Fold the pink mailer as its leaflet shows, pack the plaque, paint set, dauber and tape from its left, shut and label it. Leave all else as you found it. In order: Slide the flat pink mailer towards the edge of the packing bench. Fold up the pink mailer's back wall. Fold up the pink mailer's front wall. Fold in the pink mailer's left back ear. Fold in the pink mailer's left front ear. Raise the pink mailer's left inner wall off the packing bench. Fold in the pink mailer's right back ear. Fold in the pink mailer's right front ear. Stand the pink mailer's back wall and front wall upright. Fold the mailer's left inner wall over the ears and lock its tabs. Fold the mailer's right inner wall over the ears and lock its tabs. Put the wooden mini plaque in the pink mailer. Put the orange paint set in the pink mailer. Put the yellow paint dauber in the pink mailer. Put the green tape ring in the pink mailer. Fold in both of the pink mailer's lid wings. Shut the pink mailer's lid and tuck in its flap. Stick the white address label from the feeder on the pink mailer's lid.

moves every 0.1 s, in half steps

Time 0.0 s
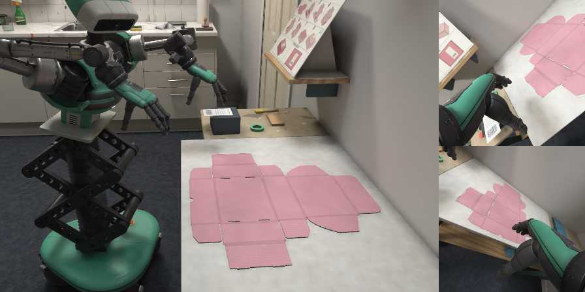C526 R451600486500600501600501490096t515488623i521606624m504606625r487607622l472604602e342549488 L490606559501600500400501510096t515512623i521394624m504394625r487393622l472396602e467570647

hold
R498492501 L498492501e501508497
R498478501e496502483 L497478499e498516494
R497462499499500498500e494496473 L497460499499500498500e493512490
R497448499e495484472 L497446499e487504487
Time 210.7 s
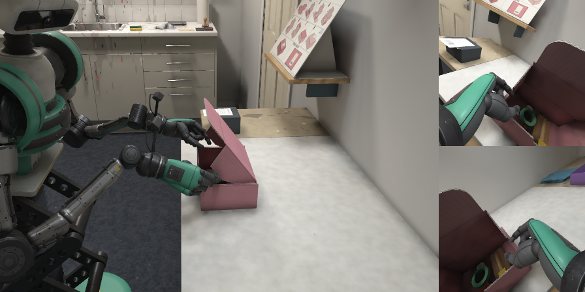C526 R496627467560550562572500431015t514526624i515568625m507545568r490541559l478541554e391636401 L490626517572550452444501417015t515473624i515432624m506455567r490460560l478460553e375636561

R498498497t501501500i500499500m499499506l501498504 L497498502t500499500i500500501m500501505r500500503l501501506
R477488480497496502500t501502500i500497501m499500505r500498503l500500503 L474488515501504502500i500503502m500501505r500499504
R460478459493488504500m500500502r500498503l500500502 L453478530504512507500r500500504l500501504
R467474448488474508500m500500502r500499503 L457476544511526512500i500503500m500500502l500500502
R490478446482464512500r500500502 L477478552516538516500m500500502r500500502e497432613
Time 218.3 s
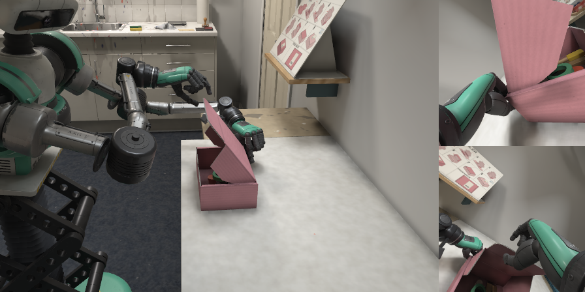C526 R488586511565576505576435507021t515522624i515572625m506543574r490540566l478539560e454590426 L529640521527585455457552574000t514462625i517450625m506457574r490460565l479461559e425611563

R534538501
R522524500
hold
R500500500
Rt500503500i500498500
Rt500505500i500495500
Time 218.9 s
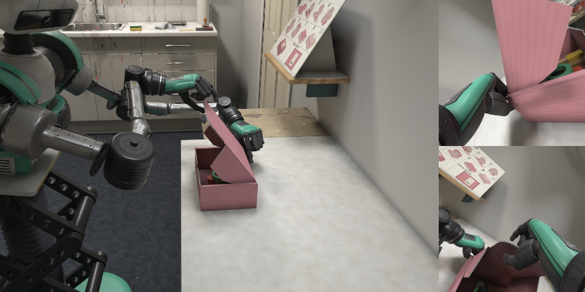C526 R493591511565576506576435507019t515523624i515571625m506543574r490540566l478539560e453592424 L528640520527585455457552574000t514462625i517450625m506457574r490460565l479461559e424611564

hold
Rt500504500i500495500
Rt500503500i500495500
Rt500503500i500495500
Rt500504500i500495500
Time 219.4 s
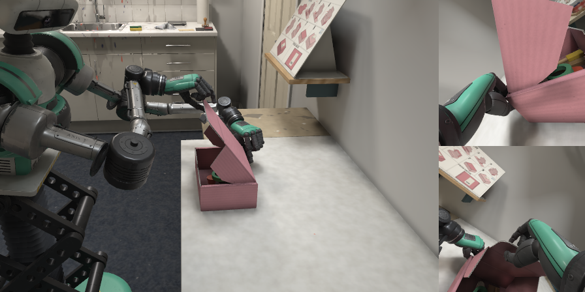C526 R493591511565576506576435507011t515528624i515564625m506543574r490540566l478539560e453592424 L528640520527585455457552574000t514462625i517450625m506457574r490460565l479461559e424611564

Rt500504500i500495500
Rt500504500i500495500
Rt500504500i501495500
Rt500504500i501495500
Rt500504500i501495500
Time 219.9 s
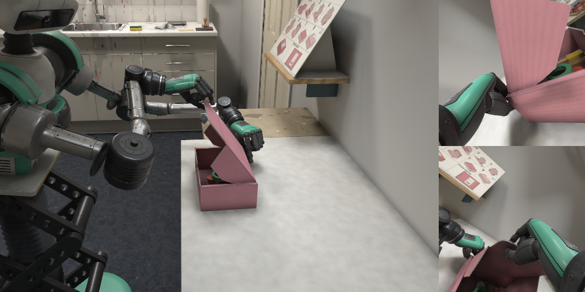C526 R493591511565576506576435507000t515534624i516556626m506543574r490540566l478539560e453592424 L528640520527585455457552574000t514462625i517450625m506457574r490460565l479461559e424611564

Rt500504500i500495500
Rt500504500i500495500
Rt500504500
Rt500501500
Rt502517493i504482492m500500499r500500499l501500498
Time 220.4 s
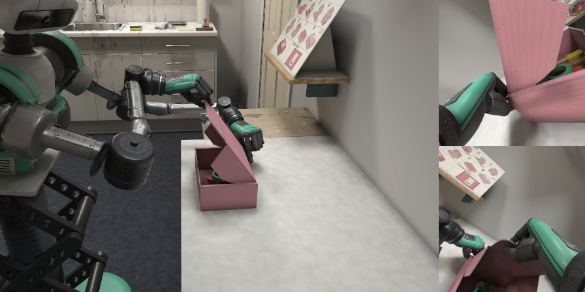C526 R493591511565576506576435507000t515537625i516552626m506543574r490540566l478539560e453592424 L528640520527585455457552574000t514462625i517450625m506457574r490460565l479461559e424611564

Rt504533482i507467480m500500497r500500497l501500497
Rt507543472i510458469
Rt507542473i510460470m500500497r500500497l501500497
Ri510459470m500500497r500500497
R497498499t506540475m500500497l501501497
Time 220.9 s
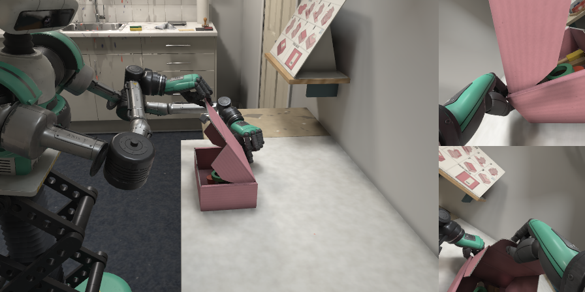C526 R493591511565576506576435507000t515541623i517551625m506544570r490540562l479539556e453592424 L528640520527585455457552574000t514462625i517450625m506457574r490460565l479461559e424611564

R497496499m500500497r500500497
hold
Ri510458469m500500497r500501497l500500498
hold
Rm500500497l500501498
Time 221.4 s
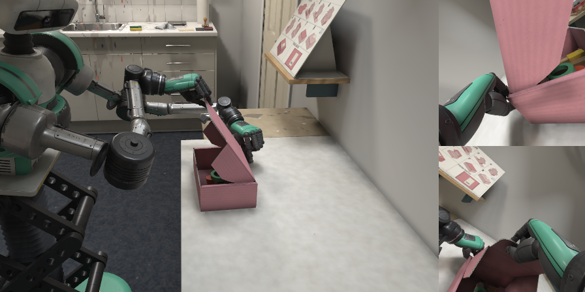C526 R492591511565576506576435507000t515541623i517551625m506544566r490541558l479540553e453592424 L528640520527585455457552574000t514462625i517450625m506457574r490460565l479461559e424611564

hold
Rm500501498r499501499l500501499
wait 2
R490510500501500487500r500501499l500501499
R480520499501500473500
R474528498502500467500e497510488
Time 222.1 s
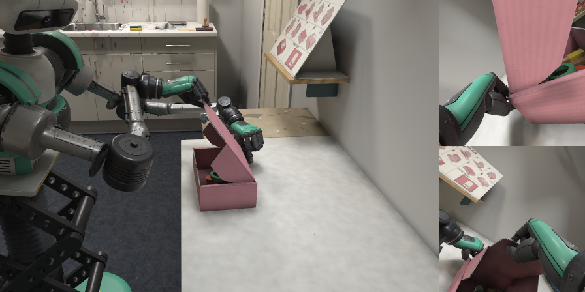C526 R491592511571570506569428506000t515541623i517551625m506545563r490542556l478542551e453593423 L528640520527585455457552574000t514462625i517450625m506457574r490460565l479461559e424611564

R477532498504500466500e496508491
R483534500504500466500
R490534500501500466500
R492534498501500466500t507538476r500501500
R494538499502500467500t507537477i511456468e490526500
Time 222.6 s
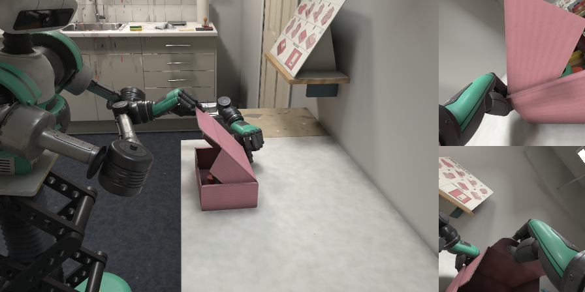C526 R486598510589545508545411504000t515542622i516553626m506545563r490542556l478542551e452596422 L528640520527585455457552574000t514462625i517450625m506457574r490460565l479461559e424611564

R503540501504500466500e483538500
R508544502502500467500e477544498
R514546503501500466500e476544500 Li500499500
R518550502502500467500t507534479i511454467e475544502 Lt504494499i500501500
R527550504501500470500t507532479i511452468e475542505 Lt508469486i506528484m500500498r500500499l500500499
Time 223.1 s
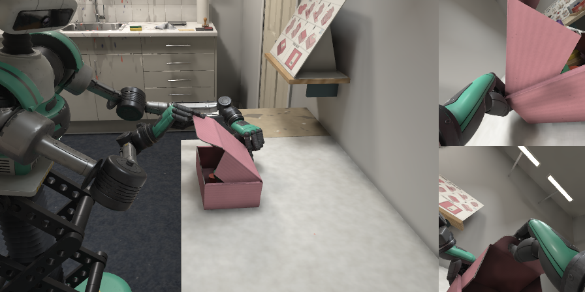C526 R486605510598516509516401500000t514548620i516558627m506545563r490543556l478542551e447606422 L528640521527585455457552574000t510461624i517450625m506457574r490460565l479461559e425611563

R538552503499500474500e477538508 Lt511455473i510541469m500500497r500500497l501500497
R549548505498500482500e478530510 Lt512456472i510541468m500500497
R549540505498500489500t505522487i509456478m500500501e486518512 Lt512467478i507528476m500500497r500500497
R524520500496500505500t502508496i503480495m500500499 Lt512473483i505518485m500500497r500500497l501500498
R498506497495502521500t500499500i501495499 Li504515488m500500497l500500498
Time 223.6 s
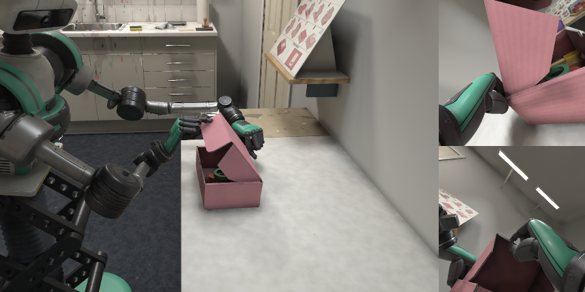C526 R492610511599498510499400499000t514550620i514567628m506545563r490543556l478542551e443612424 L528640521526585455457552573000t508442616i521472613m506454571r490460562l479461556e425610563

R487494495496502529500i501496499 Lm500500497r500500497l500500498
R483486497495500532500i501494499 Lt511477485i504516486m500500497r500500497l500500498
R482478498495500532500t500501499i501494499 Lt508487493i501505496m500500498l500499498
R479476497497500531500t499497500i500497499 Lt508485492i502507495r500499498
R476480497497502528500t500486502i500500497m500500504r500500503l500499501 Li502507494l500499499
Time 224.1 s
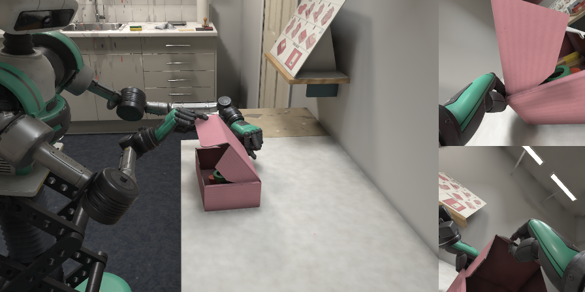C526 R487607510597524509523403503000t514548620i515567628m506545562r490543556l478542551e442612420 L528640520526585455457552574000t510439615i521474613m506450570r490460558l479460553e424611564

R472486497498502526500t501474503i501505496m500499504r500499504l501498505 Lt505515508i496479511m500503500r499498500l500499500
R466492496498500523500t501474503i501511496m500499508r500496505l500498504e498502501 Lt505519509i496476512m500505501r500499504l500500503
R463496496499500520500t501477502i501516497m500500504r500498505l501498504 Li496477511m500506502r500500506l501501505
R465496495498500518500t500483501i500517499m500500506r500500504l500499505 Li497483507r500501506
R466494496497500521500t501497501i500501502m500500505r500501503 Lm501503501r500501504l500501503
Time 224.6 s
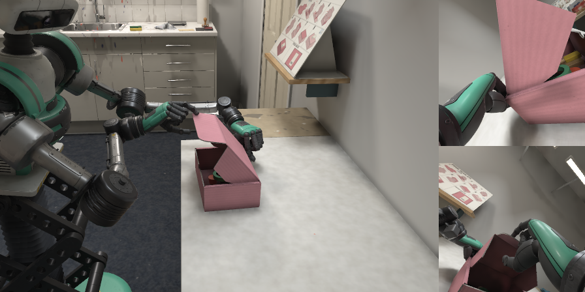C526 R479606510590542509542409504034t515515624i515583623m506544570r490540563l479539556e441614420 L528640520527585455457552574000t508450622i519459622m506455572r490459563l479460557e424611564

R482472498497502531500t500496500i499500502r500500502 Lm501501501l500501502
R496450501496502541500i500496501r500500502 Lm500501501r500500502
R506436501495502547500t500495500i500503500m500500501r500499502e512486540 Lt508505502
R508438502495500549500e515482548 Lm500500501l500500501
R514446500495500549500e511480553 Lt507505502m500500501
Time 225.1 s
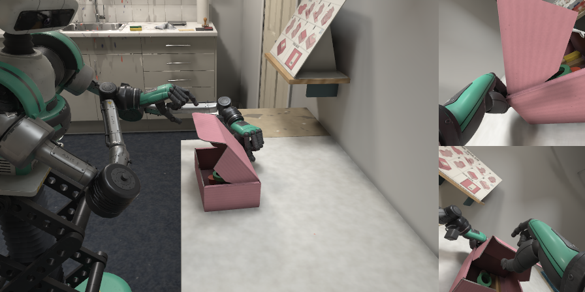C526 R477595509570571506571430507039t515510624i515584625m506543574r490540566l478539559e442612428 L528640520527585455457552574000t507452622i518459622m506457573r490460566l479461559e424611564

R523458502495500549500e508482555 Li499491503
R531472503496500548500e507480553
R539484505496500548500e509476549
R548492504495500549500e519460535 Lt506505502
R554496505495500549500e529444521 Li500490503
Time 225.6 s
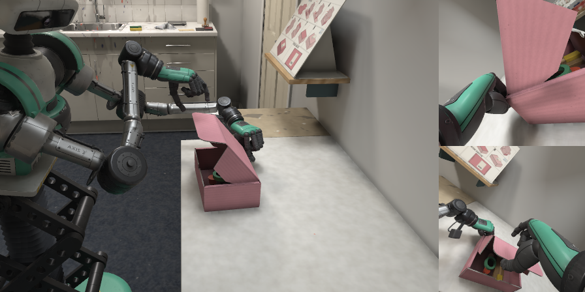C526 R484590510532595503594467509040t515509624i515585625m506543574r490540566l478539559e445606440 L528640520527585455457552574000t507452622i519459622m506457574r490460566l478461560e424612564

R555500503496500548500e532436512
R554502505496502548500e530432509
R553506503496502548500e527430508
R551508504496500548500e523428509 Lt505504502
R548516504496500548500e518430512 Li501491504
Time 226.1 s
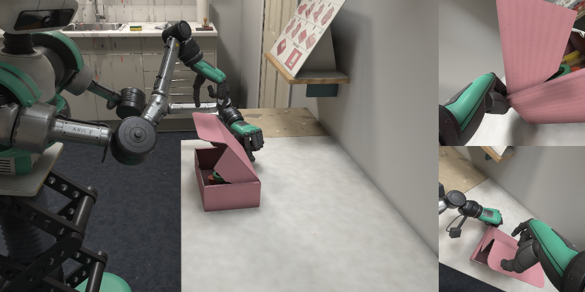C526 R495591511489599498599511509040t515509624i515585625m506543574r490540566l478539559e453588443 L528640520527585455457552574000t508453622i519458622m506457574r490460566l478461560e424611564

R543518502497500546500e513432515
R527514501497502528500e505458511 Lt504504502
R512506499e502484503 Lt504500500i501497501m500500499r500500499l501500499
Lm500500497r500500497l501499498
Lt503500500l501500497
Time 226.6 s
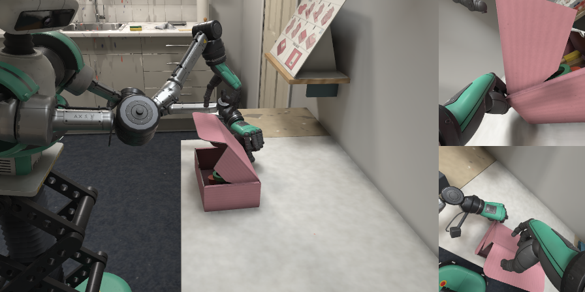C526 R500594512468595497594533509040t515509624i515585625m506543574r490540566l478539559e454579446 L528640520527585455457552574000t509452622i520455623m506456573r490460565l479461559e424611564

Lm500500497r500500497
Li501498501m500500497r500500497l500500498
Lr500499498
R500502500 Lm500500498l500499499
Ll500499499
